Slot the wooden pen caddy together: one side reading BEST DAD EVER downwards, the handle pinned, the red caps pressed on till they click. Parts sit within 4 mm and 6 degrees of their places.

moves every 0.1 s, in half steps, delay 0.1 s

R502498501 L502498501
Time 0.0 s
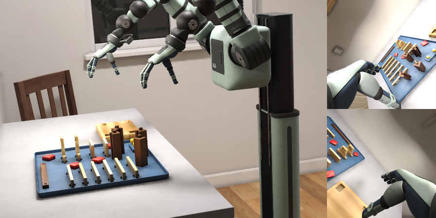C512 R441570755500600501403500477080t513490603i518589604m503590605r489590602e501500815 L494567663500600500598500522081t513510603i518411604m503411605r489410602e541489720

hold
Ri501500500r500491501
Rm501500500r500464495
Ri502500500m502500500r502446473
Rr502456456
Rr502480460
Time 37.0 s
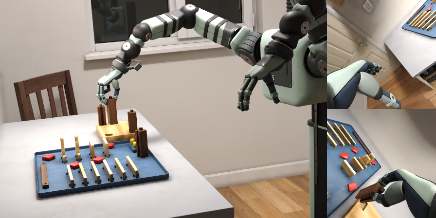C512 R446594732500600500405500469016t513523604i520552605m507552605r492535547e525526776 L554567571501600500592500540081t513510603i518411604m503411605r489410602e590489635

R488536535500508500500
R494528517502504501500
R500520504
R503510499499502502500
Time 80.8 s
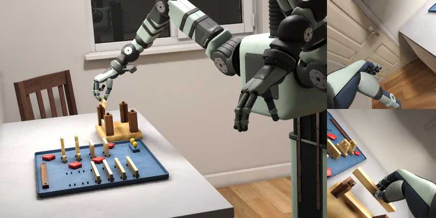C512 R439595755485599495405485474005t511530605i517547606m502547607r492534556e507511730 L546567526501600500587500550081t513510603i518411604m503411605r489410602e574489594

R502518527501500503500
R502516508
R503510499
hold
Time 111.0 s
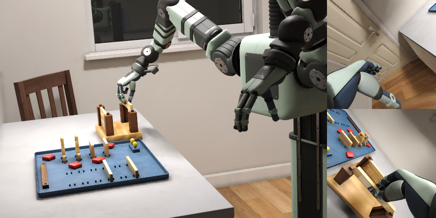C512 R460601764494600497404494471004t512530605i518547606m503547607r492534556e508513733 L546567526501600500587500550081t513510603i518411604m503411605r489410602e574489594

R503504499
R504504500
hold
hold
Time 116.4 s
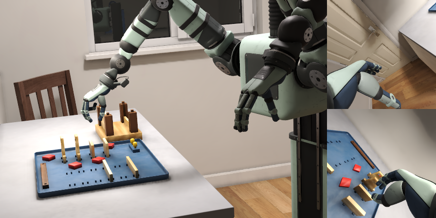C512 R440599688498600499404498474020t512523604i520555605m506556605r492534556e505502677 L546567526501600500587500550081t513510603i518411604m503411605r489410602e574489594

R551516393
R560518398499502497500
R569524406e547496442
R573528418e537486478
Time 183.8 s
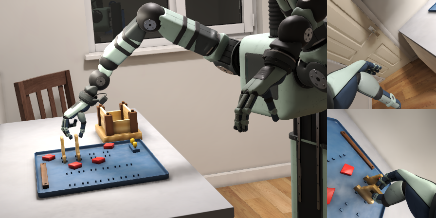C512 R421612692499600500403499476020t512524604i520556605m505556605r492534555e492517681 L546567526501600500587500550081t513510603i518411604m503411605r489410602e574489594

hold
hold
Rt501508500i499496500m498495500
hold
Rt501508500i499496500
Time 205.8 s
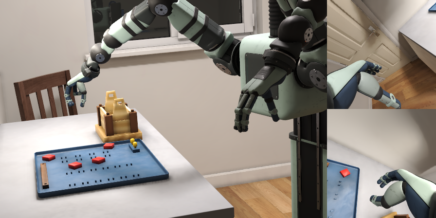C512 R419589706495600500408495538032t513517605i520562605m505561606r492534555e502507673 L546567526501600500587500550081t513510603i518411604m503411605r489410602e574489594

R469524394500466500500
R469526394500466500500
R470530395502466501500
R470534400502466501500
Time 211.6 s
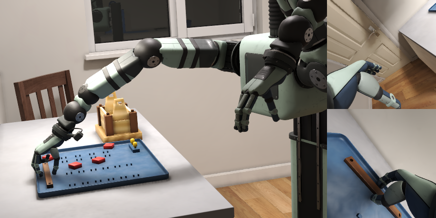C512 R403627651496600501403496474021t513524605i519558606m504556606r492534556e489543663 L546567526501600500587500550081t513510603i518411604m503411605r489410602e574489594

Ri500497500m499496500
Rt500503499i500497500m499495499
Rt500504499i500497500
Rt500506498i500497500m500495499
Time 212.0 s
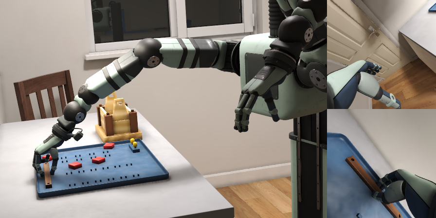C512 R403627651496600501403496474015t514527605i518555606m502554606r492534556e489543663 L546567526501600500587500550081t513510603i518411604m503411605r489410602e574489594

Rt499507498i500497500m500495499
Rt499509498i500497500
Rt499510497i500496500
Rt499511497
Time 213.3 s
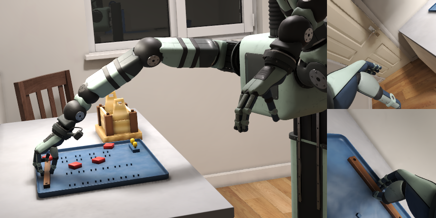C512 R403625651495600501403496474013t513528605i519555608m502554607r492534556e489541663 L546567526501600500587500550081t513510603i518411604m503411605r489410602e574489594

R513428524
R521416550502500501500
R528416573503500502500
R534424589e523436516
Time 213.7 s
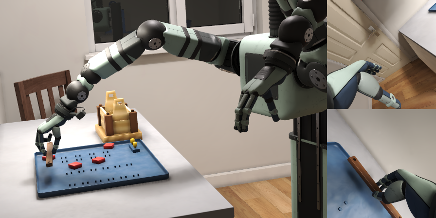C512 R407608661495600502404495474013t513528605i519555608m502554607r492534556e493525665 L546567526501600500587500550081t513510603i518411604m503411605r489410602e574489594

R538432596503502499500e521442523
R540440600504502500500
R540446607
R541454605503500502500
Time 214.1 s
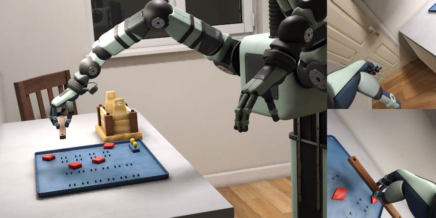C512 R416595683494600504403495475013t513528605i519555608m502554607r492534556e498512671 L546567526501600500587500550081t513510603i518411604m503411605r489410602e574489594

R543458606503500502500
R543460611504500500500
R542464608504500500500
R544468612503502502500
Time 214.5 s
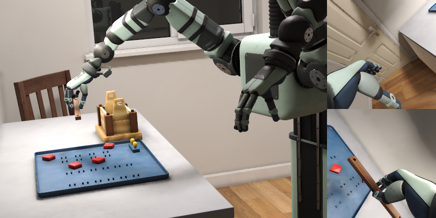C512 R425587707493599507403495474013t513528605i519555608m502554607r492534556e502504683 L546567526501600500587500550081t513510603i518411604m503411605r489410602e574489594

R544472612503502502500
R545474610506500501500
R546476613506500501500e507492561
R544480612e507498565
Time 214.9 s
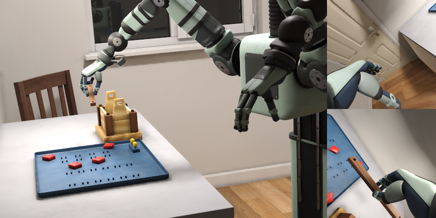C512 R435581732492599510403494475013t513528605i519555608m502554607r492534556e504500697 L546567526501600500587500550081t513510603i518411604m503411605r489410602e574489594

R545484614503502502500
R544490612505502503500
R546496613
R542504601504500500500
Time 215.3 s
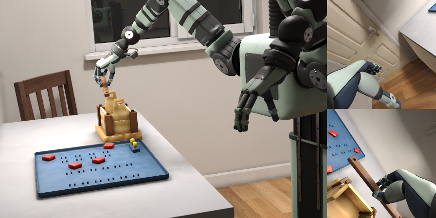C512 R445580757490599513403494475013t513528605i519555608m502554607r492534556e507501714 L546567526501600500587500550081t513510603i518411604m503411605r489410602e574489594

R535514585
R526528558
R517538534502500501500
R508534514
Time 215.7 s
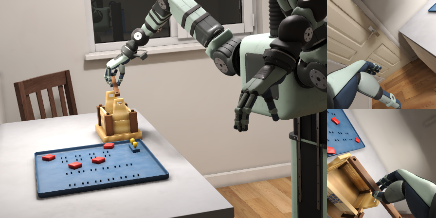C512 R451586771490598514403494475013t513528605i519555608m502554607r492534556e508506726 L546567526501600500587500550081t513510603i518411604m503411605r489410602e574489594

R503524502
R503512499
hold
hold
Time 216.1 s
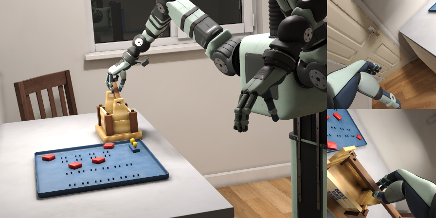C512 R451590772490598515403494475013t513528605i519555608m502554607r492534556e507508727 L546567526501600500587500550081t513510603i518411604m503411605r489410602e574489594

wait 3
R504496498
R502496497
hold
hold
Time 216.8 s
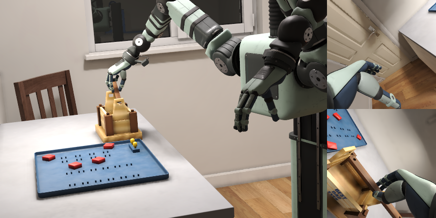C512 R451589771490598515403494475013t513528605i519555608m502554607r492534556e507507727 L546567526501600500587500550081t513510603i518411604m503411605r489410602e574489594

hold
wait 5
R503500495499500502500
R501504491498500503500
R499506490499500506500
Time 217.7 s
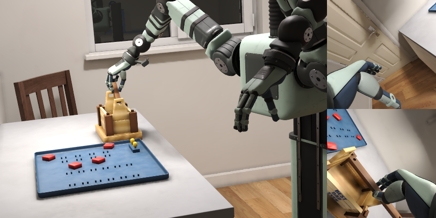C512 R451590770489598514403493475013t513528605i519555608m502554607r492534556e507507727 L546567526501600500587500550081t513510603i518411604m503411605r489410602e574489594

R501506491
R502504492498500503500
R501502494
R501500494
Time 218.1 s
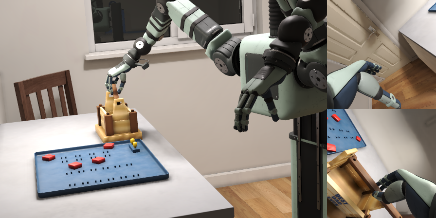C512 R450592769487598513404490475013t513528605i519555608m502554607r492534556e507508727 L546567526501600500587500550081t513510603i518411604m503411605r489410602e574489594

R503500495
R504498493
R505498491
R507496493
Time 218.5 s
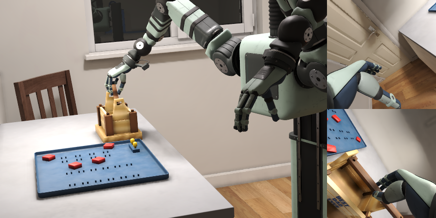C512 R450592767487598513404490475013t513528605i519555608m502554607r492534556e507507726 L546567526501600500587500550081t513510603i518411604m503411605r489410602e574489594

R507494497
R507492500
R509492501
R509492501
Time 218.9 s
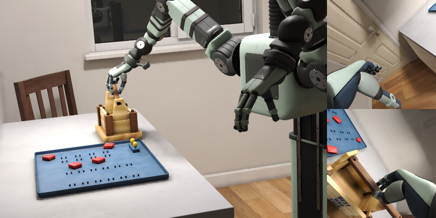C512 R451591767487598513404490475013t513528605i519555608m502554607r492534556e507506725 L546567526501600500587500550081t513510603i518411604m503411605r489410602e574489594

R508492498
R502496497500498500500
R498500496500494500500
R494502494500492500500
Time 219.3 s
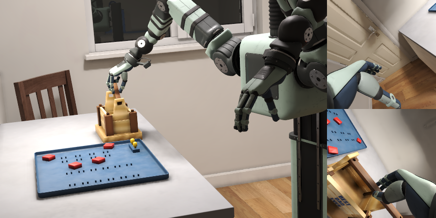C512 R451590767487598513404490473013t513528605i519555608m502554607r492534556e508506726 L546567526501600500587500550081t513510603i518411604m503411605r489410602e574489594

R491502492500492500500
R494502494500494500500
R498500496500496500500
hold
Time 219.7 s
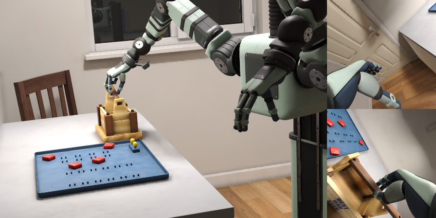C512 R449591766486598512405490469013t513528605i519555608m502554607r492534556e507508726 L546567526501600500587500550081t513510603i518411604m503411605r489410602e574489594

R503498499
hold
hold
R504498493501500503500
R504500486
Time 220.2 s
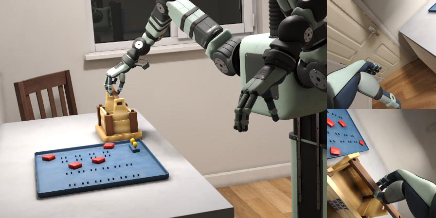C512 R450591765485598512406490469013t513528605i519555608m502554607r492534556e507507726 L546567526501600500587500550081t513510603i518411604m503411605r489410602e574489594

R507500476502498501500
R508500467
R510502461502498501500
R512504461502496501500
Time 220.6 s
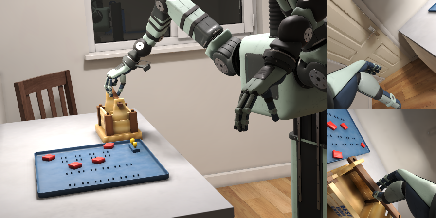C512 R451592759485598513406490467013t513528605i519555608m502554607r492534556e506505721 L546567526501600500587500550081t513510603i518411604m503411605r489410602e574489594

R513504463
R510504469
R509504477
R507500485
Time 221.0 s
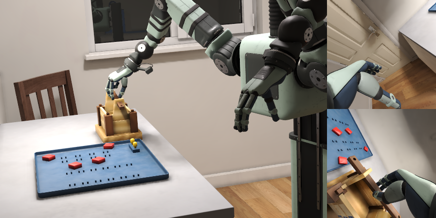C512 R452593752484598513407490466013t513528605i519555608m502554607r492534556e506503717 L546567526501600500587500550081t513510603i518411604m503411605r489410602e574489594

R506500494494502499500
R504502500489504498500
R502504504486502496500
R501504506483500494500
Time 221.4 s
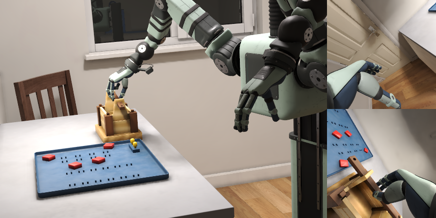C512 R453594751486599507406489468013t513528605i519555608m502554607r492534556e506504719 L546567526501600500587500550081t513510603i518411604m503411605r489410602e574489594

R501502506486500496500
R501500506491500499500
hold
R503498499
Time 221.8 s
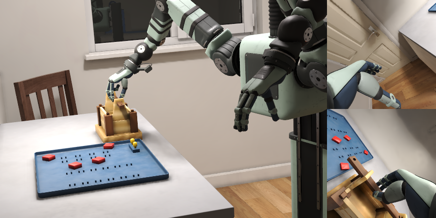C512 R453595752488599499406488469013t513528605i519555608m502554607r492534556e507506724 L546567526501600500587500550081t513510603i518411604m503411605r489410602e574489594

hold
hold
hold
hold
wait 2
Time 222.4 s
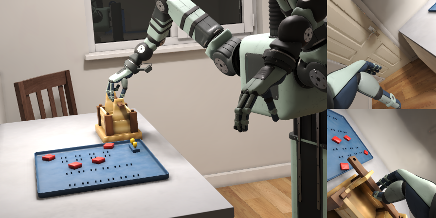C512 R453595752488599499406488469013t513528605i519555608m502554607r492534556e507506724 L546567526501600500587500550081t513510603i518411604m503411605r489410602e574489594

hold
R502498504
R499498509
R499498509500498500500
R500498507498498499500
R500498504498498499500
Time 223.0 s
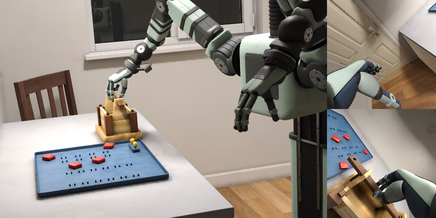C512 R452595754488599499406489468013t513528605i519555608m502554607r492534556e507507726 L546567526501600500587500550081t513510603i518411604m503411605r489410602e574489594

R501498503498498499500
R501498503497498501500
R501498503
R502498504
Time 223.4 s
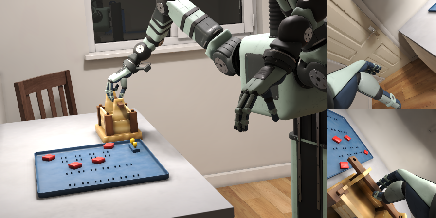C512 R452595755489599497406488467013t513528605i519555608m502554607r492534556e507508728 L546567526501600500587500550081t513510603i518411604m503411605r489410602e574489594

R502498504503500499500
R501498506
R501498506
hold
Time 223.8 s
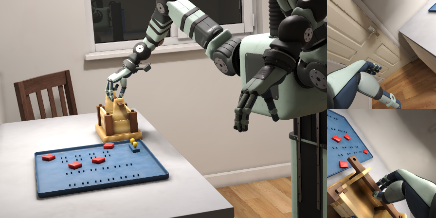C512 R451595756489599498406489467013t513529605i519555608m502554607r492534556e507508728 L546567526501600500587500550081t513510603i518411604m503411605r489410602e574489594

hold
hold
hold
hold
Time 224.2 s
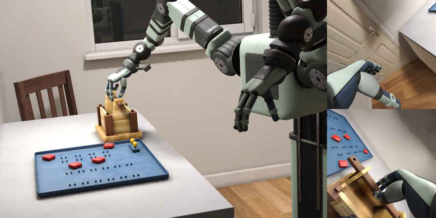C512 R451595756489599498406489467013t513529605i519555608m502554607r492534556e507508728 L546567526501600500587500550081t513510603i518411604m503411605r489410602e574489594

hold
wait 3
R501498506
R498498511500502500500
R498498515
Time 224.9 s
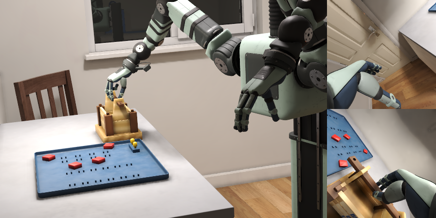C512 R451595757489599498406489468013t513529605i519555608m502554607r492534556e507509729 L546567526501600500587500550081t513510603i518411604m503411605r489410602e574489594

R498498515
R499498513
R501498510
R500498507
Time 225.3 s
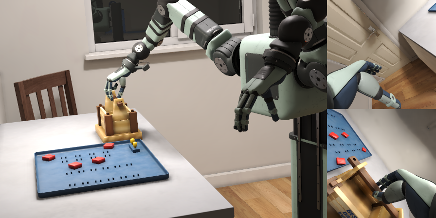C512 R450595760489599498406489468013t513529605i519555608m502554607r492534556e508510731 L546567526501600500587500550081t513510603i518411604m503411605r489410602e574489594

R501498506
hold
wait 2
R502498501
R501498503
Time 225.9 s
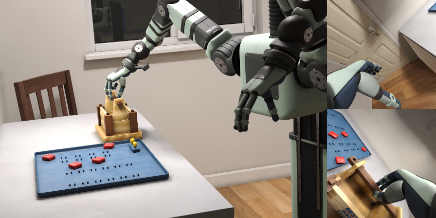C512 R450595761489599498406489468013t513529605i519555608m502554607r492534556e508511732 L546567526501600500587500550081t513510603i518411604m503411605r489410602e574489594

hold
hold
hold
Rt498492500i500503500m500504500
hold
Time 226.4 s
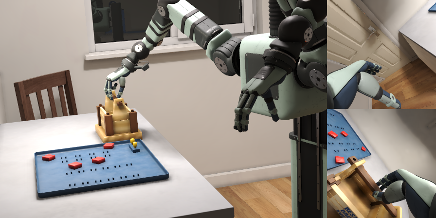C512 R450595761489599498406489468015t513528605i519556608m502555607r492534556e508511732 L546567526501600500587500550081t513510603i518411604m503411605r489410602e574489594

Rt499491500i499503500m501504499
Rt498491500i499503500m501504500
Ri499503499m501504499
Rt499497500i500503500
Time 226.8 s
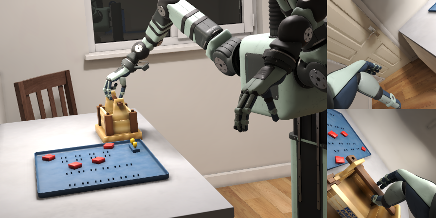C512 R450595761489599498406489468030t510517605i518559607m503560607r492534556e508511732 L546567526501600500587500550081t513510603i518411604m503411605r489410602e574489594

Rt499500500i500503500m500502499
Ri500503499m500501499
Ri500503499
Ri500503500
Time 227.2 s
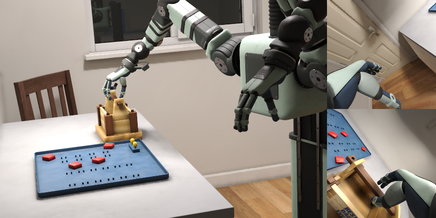C512 R450595761489599498406489468033t510517605i518563606m503562605r492534556e508511732 L546567526501600500587500550081t513510603i518411604m503411605r489410602e574489594

Ri500500499
hold
R503496499i500500499
R503486499i500499500
R503474499i500499500
R504462500
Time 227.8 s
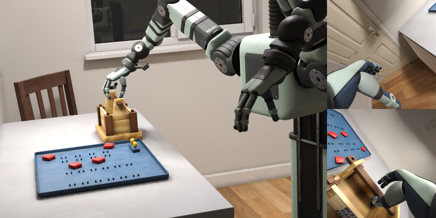C512 R450593761489599498406489468033t510517605i518563606m503562605r492534556e508510731 L546567526501600500587500550081t513510603i518411604m503411605r489410602e574489594

R504458500e499488486
R504474498
hold
hold
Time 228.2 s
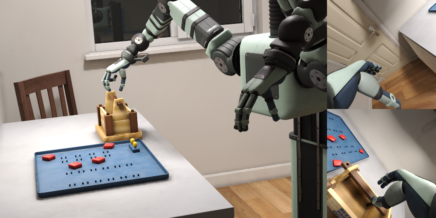C512 R450587761489599498406489468033t510517605i518562606m503562605r492534556e508508729 L546567526501600500587500550081t513510603i518411604m503411605r489410602e574489594

hold
hold
R503496499
Rt500499500i500501500
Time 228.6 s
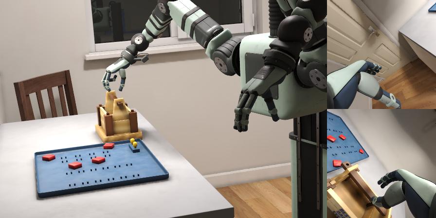C512 R450587762489599498406489468033t510517605i518562606m503562605r492534556e509508729 L546567526501600500587500550081t513510603i518411604m503411605r489410602e574489594

Rt501494501i499508501m501492495
Rt501484501i497515501m501482483
Rt503480500i496522499m502476467
Rt502480498i496519497m502484464
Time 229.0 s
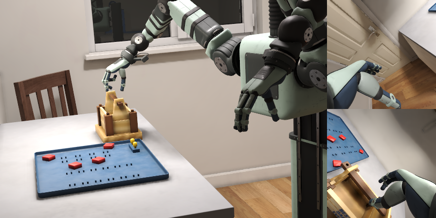C512 R450587762489599498406489468044t511503606i515577607m504543588r492534556e509508729 L546567526501600500587500550081t513510603i518411604m503411605r489410602e574489594

Rt502486497m501494476
Rt501492498
Rm500500496
Rm500499498
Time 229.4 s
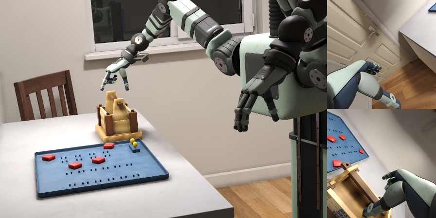C512 R450587762489599498406489468061t513489603i513589604m505537562r492534556e509508729 L546567526501600500587500550081t513510603i518411604m503411605r489410602e574489594

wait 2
R501488491t500506502i500493502
R498480480501502498500t500510502i500489502
R495480455502504497500t500512501i500487501
R496486430500504496500t500512500i500488500
